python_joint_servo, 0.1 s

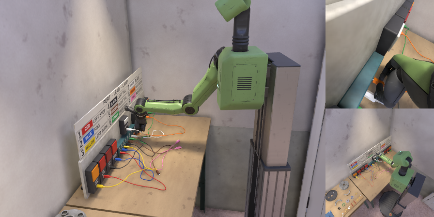R joints 26 21 65 -84 96, 556 -389 43, 23 28 -93, -14 -94 -32, 1, tips 17 35 106, 18 56 109, 7 46 62, -10 44 55. Torso joints 821. Base. Camera 308 1198 877, 5 -92 -39, -100 -3 -4
arm.servo_j([0.449, 0.365, 1.135, -1.461, 1.667])
arm.gripper.move(0.001)
arm.move_thumb(0.017, 0.035, 0.106)
arm.move_index(0.018, 0.056, 0.109)
arm.move_middle(0.007, 0.046, 0.062)
arm.move_ring(-0.010, 0.044, 0.055)
torso.move(0.821)
base.move(0.000, 0.000, 0.000)

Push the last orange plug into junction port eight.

arm.servo_j([0.472, 0.361, 1.106, -1.445, 1.661])
arm.gripper.move(0.000)
arm.move_thumb(0.021, 0.056, 0.091)
arm.move_index(0.023, 0.035, 0.093)
